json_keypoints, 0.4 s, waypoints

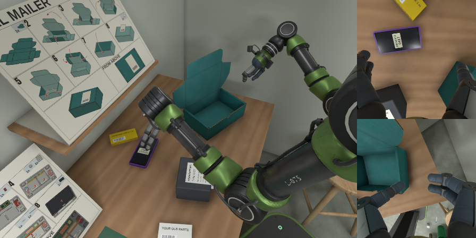R 597 -203 132, 26 23 -94, 13 -97 -20, 42, tips 0 -30 129, 12 29 131, -12 29 131. L 598 260 101, 25 7 -97, 43 -90 5, 126, tips 0 91 135, 12 -92 135, -12 -92 135. Camera 62 541 740, 59 -41 -70, -58 -82 -1
{"right": {"points": [565.9, -230.2, 244.3, 592.4, -172.9, 137.7, 600.6, -232.8, 125.4], "thumb": [0.0, -30.1, 129.4], "index": [11.5, 28.5, 130.6], "middle": [-11.5, 28.9, 130.6]}, "left": {"points": [567.9, 252.4, 217.2, 629.3, 194.4, 104.9, 567.0, 326.4, 97.7], "thumb": [0.0, 91.0, 135.3], "index": [11.5, -92.4, 134.8], "middle": [-11.5, -92.4, 135.2]}}

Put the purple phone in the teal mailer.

{"right": {"points": [566.0, -230.0, 244.2, 592.5, -172.8, 137.5, 600.6, -232.8, 125.2], "thumb": [0.0, -30.8, 129.6], "index": [11.5, 28.5, 130.5], "middle": [-11.5, 29.1, 130.5]}, "left": {"points": [580.7, 306.9, 164.2, 647.0, 261.8, 48.8, 557.3, 377.1, 44.7], "thumb": [0.0, 92.0, 134.9], "index": [11.5, -90.5, 135.8], "middle": [-11.5, -90.8, 136.1]}}
